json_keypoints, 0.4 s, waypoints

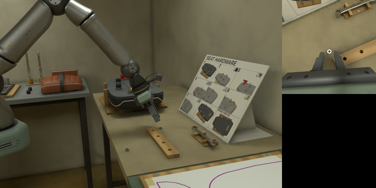R 531 -368 51, 28 -34 -90, -77 -64 0, 28. Base. Camera -273 -1050 418, 70 67 -25, 68 -73 -4
{"arm": {"points": [497.3, -327.2, 158.9, 549.1, -352.8, 51.1, 512.4, -383.2, 51.2]}, "base": [0.0, 0.0, 0.000]}

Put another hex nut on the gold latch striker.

{"arm": {"points": [507.1, -340.2, 123.9, 558.6, -366.3, 16.1, 521.6, -396.3, 16.2]}, "base": [0.1, 0.0, 0.000]}
